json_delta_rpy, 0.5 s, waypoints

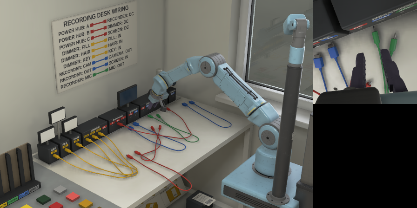R 784 -61 83, 47 -7 -88, -16 -99 0, 24. Base. Camera -686 1741 1155, 57 -71 -41, -78 -62 1

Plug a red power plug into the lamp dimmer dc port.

{"arm": {"position": {"x": -15.7, "y": -146.8, "z": -20.1}, "rotation": {"roll": -0.1, "pitch": -1.4, "yaw": -5.9}}, "base": {"forward": 0.0, "left": 0.2, "turn_left": 0.0}}
